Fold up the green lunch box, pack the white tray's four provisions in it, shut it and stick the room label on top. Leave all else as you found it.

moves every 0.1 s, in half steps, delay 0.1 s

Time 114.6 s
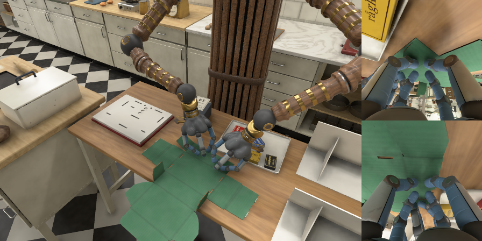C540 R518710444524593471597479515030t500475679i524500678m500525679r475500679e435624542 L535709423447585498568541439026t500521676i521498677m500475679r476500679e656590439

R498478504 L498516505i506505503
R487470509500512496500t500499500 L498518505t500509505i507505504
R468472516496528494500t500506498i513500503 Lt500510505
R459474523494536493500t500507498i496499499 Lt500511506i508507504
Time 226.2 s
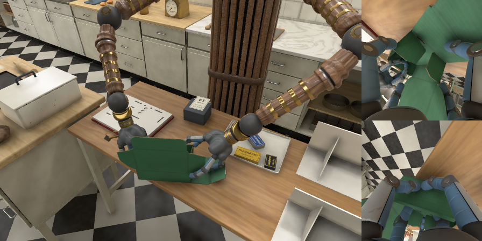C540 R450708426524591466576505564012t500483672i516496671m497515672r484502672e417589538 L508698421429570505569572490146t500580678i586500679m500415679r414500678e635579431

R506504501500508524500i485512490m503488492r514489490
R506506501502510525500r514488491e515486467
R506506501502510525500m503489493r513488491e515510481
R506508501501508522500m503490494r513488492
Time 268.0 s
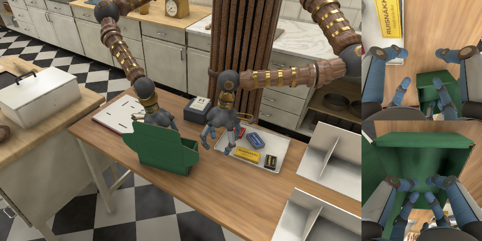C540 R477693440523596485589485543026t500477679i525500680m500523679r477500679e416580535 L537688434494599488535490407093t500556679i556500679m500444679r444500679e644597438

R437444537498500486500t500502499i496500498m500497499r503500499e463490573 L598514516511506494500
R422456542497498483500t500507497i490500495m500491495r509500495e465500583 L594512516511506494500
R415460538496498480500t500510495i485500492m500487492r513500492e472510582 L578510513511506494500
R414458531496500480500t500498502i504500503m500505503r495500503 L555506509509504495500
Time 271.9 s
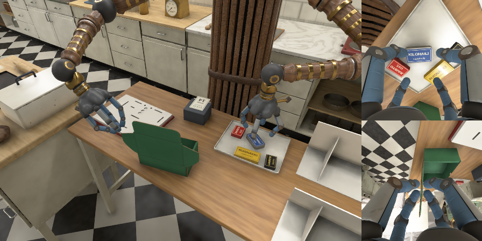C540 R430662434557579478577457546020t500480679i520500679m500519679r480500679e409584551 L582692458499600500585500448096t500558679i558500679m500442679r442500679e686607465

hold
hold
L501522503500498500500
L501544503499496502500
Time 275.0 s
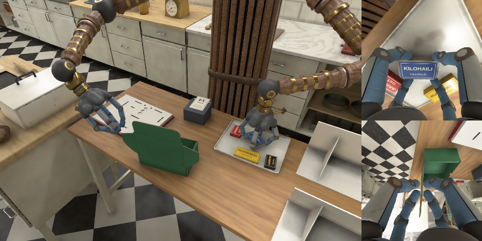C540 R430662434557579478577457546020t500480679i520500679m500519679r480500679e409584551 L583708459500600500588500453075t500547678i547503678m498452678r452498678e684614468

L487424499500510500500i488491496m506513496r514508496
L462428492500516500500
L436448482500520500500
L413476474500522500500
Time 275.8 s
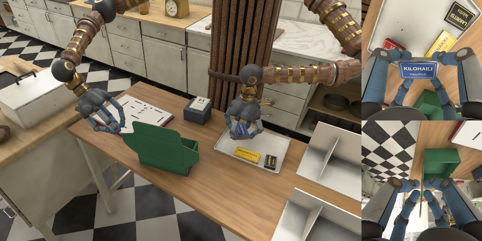C540 R430663434557579478577456546020t500480679i520500679m500519679r480500679e409584551 L558689452501600500574500433075t500547678i547502678m498452678r452499678e662607449

L403498472498522504500
L402498474499522502500
L401498471499522502500m508513496
L401498471498522504500
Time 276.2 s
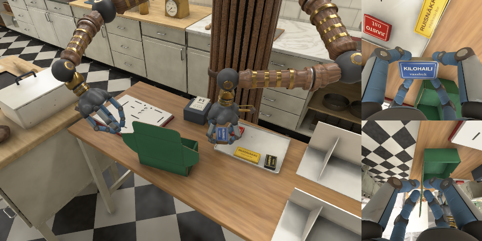C540 R430662434557579478577457546020t500480679i520500679m500519679r480500679e409584551 L536689445501600501561500421075t500547678i547502678m498452678r452499678e639605441

L402498474498522504500
L402500478499522502500
L402500484497518501500m509513496e395484499
L404498494497510503500e399486505
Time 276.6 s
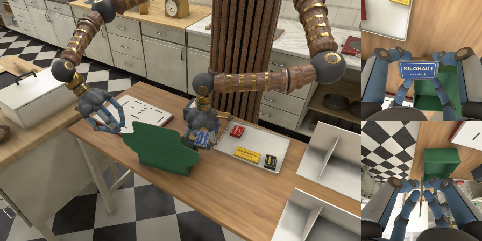C540 R430663434557579478577457546020t500480679i520500679m500519679r480500679e409584551 L513689439501600501547501412075t500547678i547502678m498452678r452499678e617603438

L406498504e405492512
L409500512e404496518
L412500515e406494524
L414500516e406494528
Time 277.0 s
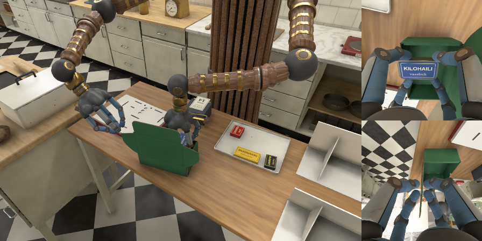C540 R430663434557579478577456546020t500480679i520500679m500519679r480500679e409584551 L492689440501600501542500409075t500547678i547502678m498452678r452499678e595601440

L424500512e419494529
L445500510e438496525
L469498506
hold
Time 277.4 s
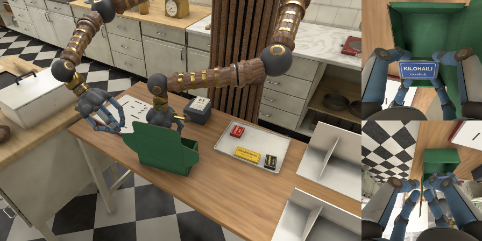C540 R430663434558579478577456546020t500480679i520500679m500519679r480500679e409583551 L474690443501600501543500410075t500547678i547502678m498452678r452499678e577599446

hold
hold
hold
hold
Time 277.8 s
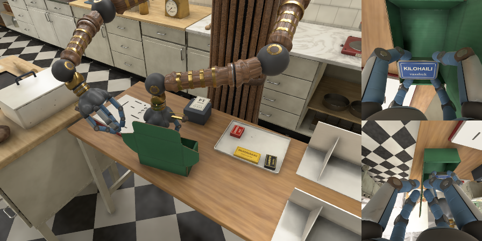C540 R430662434557579478577457546020t500480679i520500679m500519679r480500679e409583551 L473690443500600500543500410075t500547678i547502678m498452678r452499678e576599446

L498516499501500503500
L496536498502500505500
L496550500501500507500
L494550499501500507500
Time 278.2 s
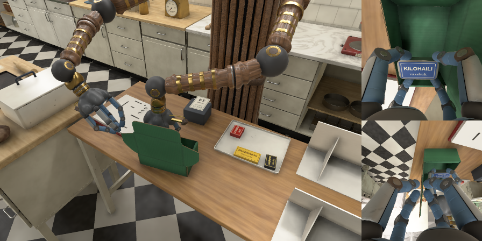C540 R430663434558579478577456546020t500480679i520500679m500519679r480500679e409584551 L472694442498600501543502410075t500547678i547502678m498452678r452499678e576601447

L496542498502500505500
L500532500
L502526501e489508510
L502524501499500502500e487506509
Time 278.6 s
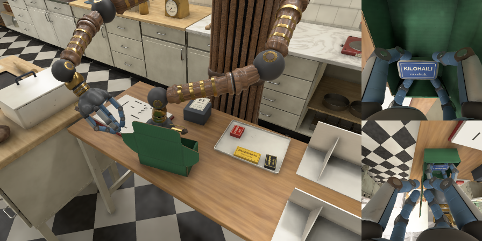C540 R430663434557579478577457546020t500480679i520500679m500519679r480500679e409583551 L470704442495600502542504410075t500547678i547502678m498452678r452499678e575607451

L503522499e488508512
L504520502
L504512502
Lt499494498i491493497m507510497r511504497
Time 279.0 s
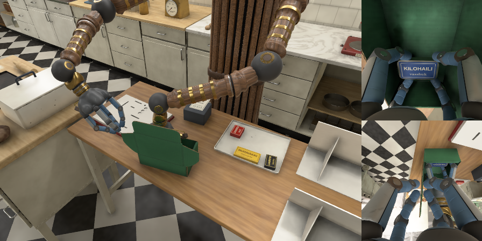C540 R430662434557579478577456546020t500480679i520500679m500519679r480500679e409583551 L470709442495600502542504410075t500547678i547502678m498452678r452499678e574608452

Lt500498499i497497499m503503499r504502499
Lt500501500i501500500m500499500r499500500
Lt500501500i501500500m500499500
Lt500502500i501500500m500499500r498501500
Lt500502500i502499500m500498500r498501500
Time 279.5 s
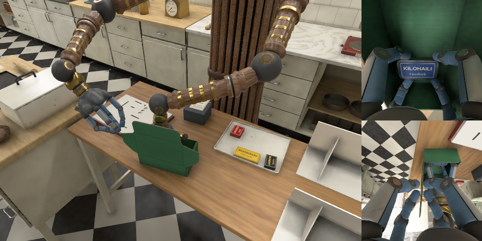C540 R430663434557579478577456546020t500480679i520500679m500519679r480500679e409583551 L470710442494600502542504410079t500548678i549503678m498450678r450498678e574609452

Lt500505500i505499500m501495500r495501500
Lt500505500i506498500m502494500
Lm502496500
Lr498501500
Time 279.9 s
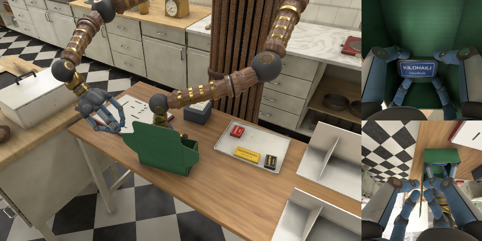C540 R430663434557579478577456546020t500480679i520500679m500519679r480500679e409583551 L470710442494600502542504410085t500552678i552502679m498447678r447499679e574609452

Lt500501500
Li500499500
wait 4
L504496502
hold
hold
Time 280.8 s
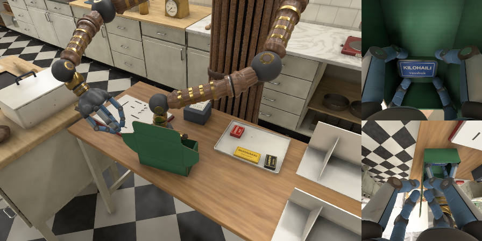C540 R430663434558579478577456546020t500480679i520500679m500519679r480500679e409583551 L470710442494600502542504410091t500555678i556500679m500444679r445500679e574609452

hold
L502476501
L504454502
L505440502
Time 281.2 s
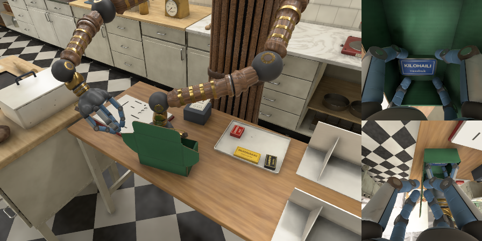C540 R430663434558579478577456546020t500480679i520500679m500519679r480500679e409583551 L470708442494600502542504410091t500555678i556500679m500444679r445500679e575608452

L506436505t500499500i498500500m500502500r502500500
L516430507t500497500i496500500m500504500r504500500e512470477
L533432504501498498500i496500500m500504500r504500500e530470472
L562454495501496498500t500497500i496500500m500504500r504500500e554488472
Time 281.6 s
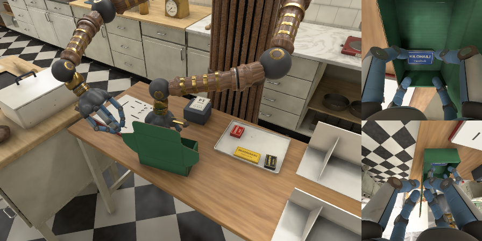C540 R430663434558579478577456546020t500480679i520500679m500519679r480500679e409584551 L472695443494600502543504410089t500554678i554500679m500446679r446500679e579603447

L588482485503494499500t500499500e578504474
L600496482503492499500t500495499i492500498m500508498r508500498e589510478
L604500483501492498500t500501501i499500500m501500500r501500500e589510483
L605502490501494498500t500497500i495500499m500505499r505500499e589510487
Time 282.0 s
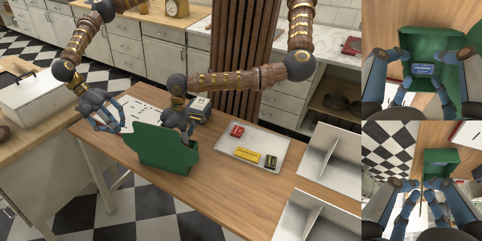C540 R430662434558579478577456546020t500480679i520500679m500519679r480500679e409584551 L491688440494600501547504412078t500549678i548500678m500452678r452500678e597602440

L605502501502492496500t500501501i503500501m500497501r497500501
L599502518502486496500
L597504533502480496500m500497501
L593504546502478496500
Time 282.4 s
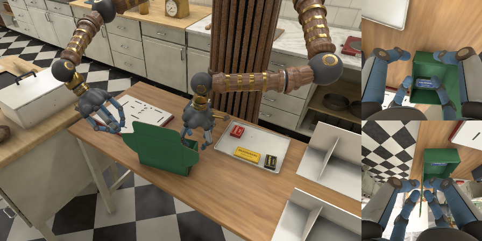C540 R430663434558579478577456546020t500480679i520500679m500519679r480500679e409584551 L513689442494600501555504417080t500550679i549500678m500451678r451500678e618605439

L590506554502478496500e570518514
L587506559502480495500
L586506558502480496500
L586506558500478496500
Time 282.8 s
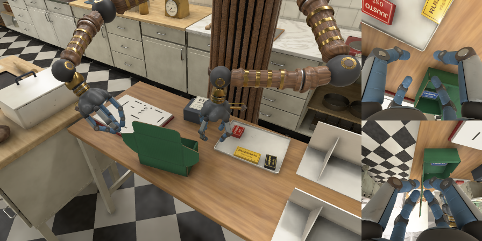C540 R430662434558579478577456546020t500480679i520500679m500519679r480500679e409584551 L532690453496600500568503427080t500550679i550500678m500450679r450500678e637610443

L586506558502478496500
L585506560502480496500
L586506558502480495500
L582504557502480495500
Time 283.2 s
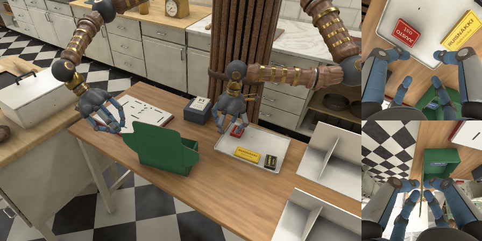C540 R430662434558579478577456546020t500480679i520500679m500519679r480500679e409584551 L550691466497600500579502439080t500550679i550500678m500450679r450500678e653614450

L574504551502482496500
L555504538501486498500
L537504525502490496500
L518502515
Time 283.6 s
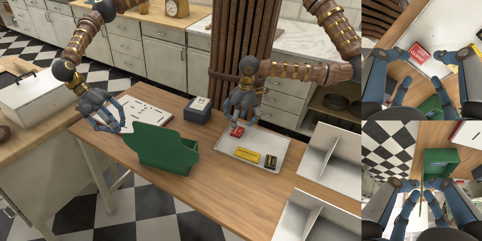C540 R430662434557579478577457546020t500480679i520500679m500519679r480500679e409584551 L564691476499600500586501449080t500550679i550500678m500450679r450500678e667616458

L505500504
hold
hold
hold
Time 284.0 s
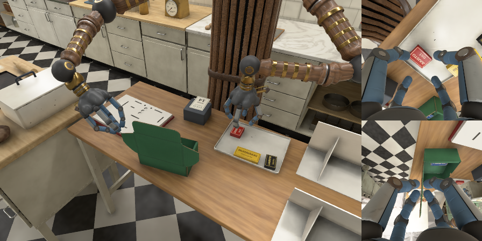C540 R430663434558579478577456546020t500480679i520500679m500519679r480500679e409584551 L565692476500600501587500450080t500550679i550500678m500450679r450500678e668617458

hold
L501522503t500499500i498500500m500502500r501500500
L499546502497498501500t500495499i493500499m500507499r507500499
L499554502t500499500i499500500m500502500r501500500
L497550501t500495498i494500498m500507498r507500498
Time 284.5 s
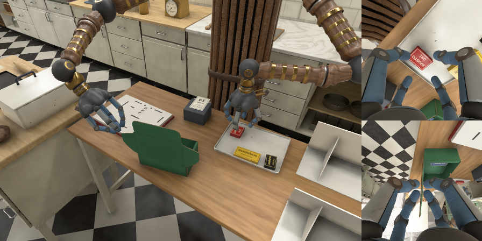C540 R430662434557579478577457546020t500480679i520500679m500519679r480500679e409584551 L565697477500600500587500450077t500549679i548500678m500452679r452500678e668618459

L499542502t500501501i502500501m500498501r498500501
L501536503i502500501
L503532503m500496501
L502528501t500501500
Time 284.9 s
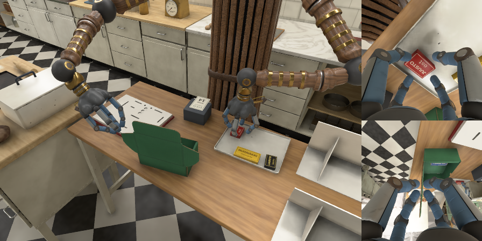C540 R430662434557579478577457546020t500480679i520500679m500519679r480500679e409584551 L564707477500600500587500451074t500547679i546500678m500454679r454500678e667621461

L502516501
L502504501
hold
hold
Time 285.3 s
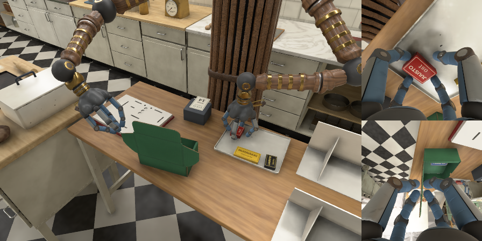C540 R430662434557579478577457546020t500480679i520500679m500519679r480500679e409584551 L565711477500600500587500451076t500548679i548500679m500453678r452500679e666622462

Lt500497500i497500500m500501501r503500500
Lt500492500i492500500m500507501r509500500
Lt500488500i488500500m500511500r512500500
Lt500488500i501500500m500513500r512500500
Lt500488500i502500499m500513499r500500499
Lt500491500i498500499m500502499r503500498
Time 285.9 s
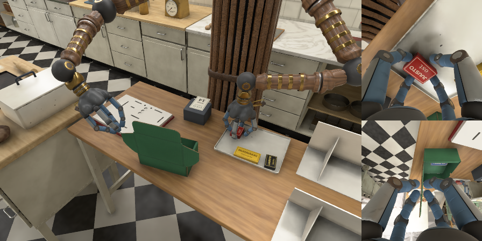C540 R430662434557579478577457546020t500480679i520500679m500519679r480500679e409584551 L564711477500600500587500451059t500539679i543500680m500460679r458500680e666622462

Lt500500499i489500498m499504498r508499497
Lt500498497i483500496m500509495r515500495
Lt500495495i479500493m500516493r519500493
Li481500493m500514493
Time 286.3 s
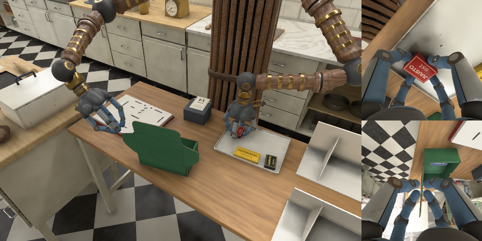C540 R430662434557579478577457546020t500480679i520500679m500519679r480500679e409584551 L565711477500600500587500451049t500533678i544500680m500464679r459501679e666622462

Lt500494497i481499494m500512495
hold
Lr518498494
hold
Li481498493
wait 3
L502500501
Lr518499493
hold
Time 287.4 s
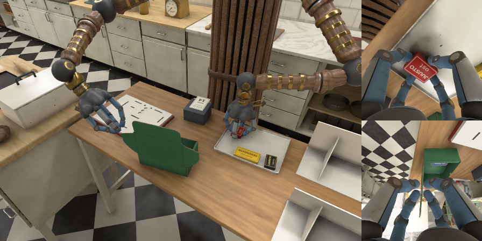C540 R430662434557579478577457546020t500480679i520500679m500519679r480500679e409584551 L564711477500600500587500451047t500532677i544501679m500465678r460501679e666622462

hold
L502478501m501511496
L502456501
L501438503500502500500
L497428501500506500500
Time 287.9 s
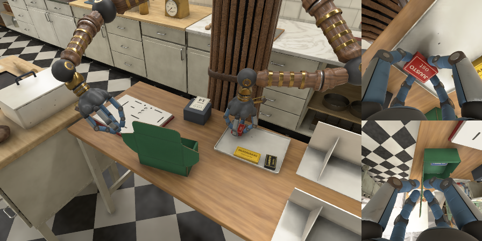C540 R430663434557579478577456546020t500480679i520500679m500519679r480500679e409584551 L564706477500600500587500451048t500532677i544501679m500465678r460501679e667621461

L483426490500512500500
L465432475501518498500i480499493
L444458459501522498500
L425484447500524500500
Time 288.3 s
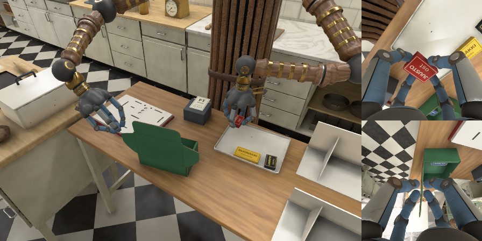C540 R430662434557579478577457546020t500480679i520500679m500519679r480500679e409584551 L560691474500600500582500443048t500532677i544501679m500465678r460501679e663615454

L418496443500524500500
L418498443499524502500
L418498443499522502500
L420498444499522502500
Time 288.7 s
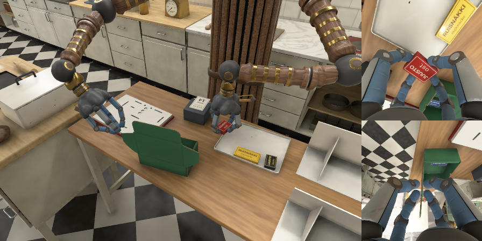C540 R430663434557579478577456546020t500480679i520500679m500519679r480500679e409584551 L543689461501600500570500429048t500532677i544501679m500465678r460501679e645611445

L421498442499524502500t499495498
L421500442498524504500t499495498
L418500443497522503500t499495498e418474483
L418500448497522501500t499495498e414474487
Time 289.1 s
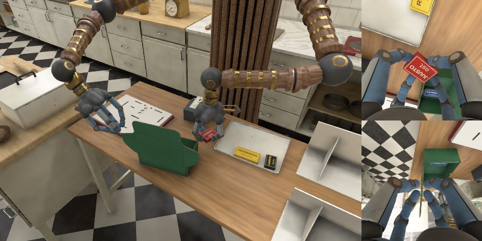C540 R430663434557579478577457546020t500480679i520500679m500519679r480500679e409584551 L522689447501600501555500416048t500533677i544501679m500465678r460501679e628607440

L414500457499520502500t499495498e410480495
L412502467498516504500t499495498e410486501
L413500478t499495498e411490508
L420500488t499495498e413494513
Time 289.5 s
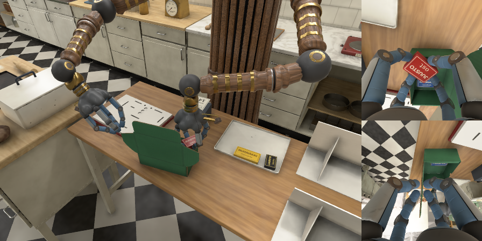C540 R430663434557579478577456546020t500480679i520500679m500519679r480500679e409584551 L502689438501600501543500410048t500533677i544501679m500465678r460501679e608602438

L437502498t499495498
L456502500t499495498
L480502500t499495498
Lt499495498m501510496
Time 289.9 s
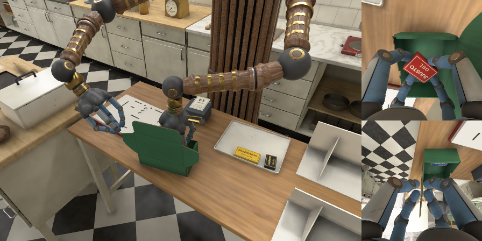C540 R430663434558579478577456546020t500480679i520500679m500519679r480500679e409584551 L489690437501600500543500410048t500533677i544501679m500465678r460501679e593600441

Lt499495498i479498492
Lt499495498
Lt499495498
Lt499495498
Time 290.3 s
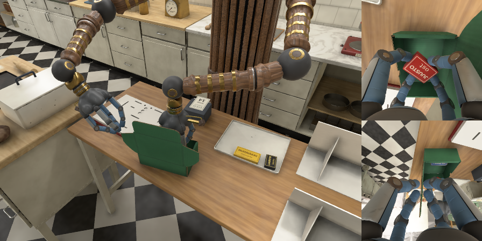C540 R430662434557579478577457546020t500480679i520500679m500519679r480500679e409584551 L489690437500600500543500410048t500533677i543501679m500465678r460501679e592601441

L502508501t499495498
L503526499499500497500t499495498
L503542497498500495500t499495498i479499492
L502550495498502495500t499495498
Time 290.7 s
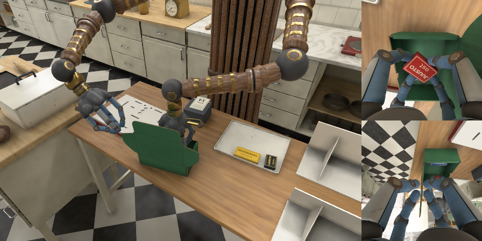C540 R430662434557579478577456546020t500480679i520500679m500519679r480500679e409584551 L489694437501600500543499410048t500532677i543501679m500465678r460501679e591602442

L502548495498502495500t499495498
L503538497497500497500t499495498e476508513
L504528500t499495498
L504524500t499495498
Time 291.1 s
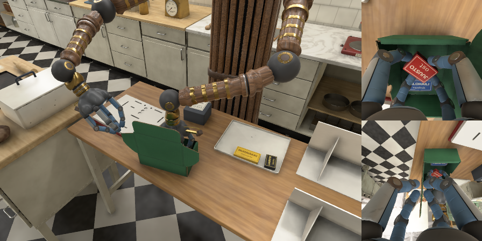C540 R430663434557579478577456546020t500480679i520500679m500519679r480500679e409584551 L489704435505600499542497409048t500533677i543501679m500465678r460501679e586605445

L504524502t499495498
L502522501t499495498
L502516501t499495498
L502506501t499495498
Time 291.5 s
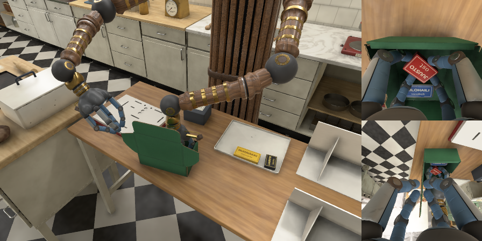C540 R430662434557579478577457546020t500480679i520500679m500519679r480500679e409583551 L489710435505600498542496409048t500533677i543501679m500465678r460501679e585607447

Lt499498499i489499497m501505498r509500497
L504498502t500501500i499500500m500501500r501500500
Li501500500m500499500r499500500
Lt500501500i501500500m500498500r499500500
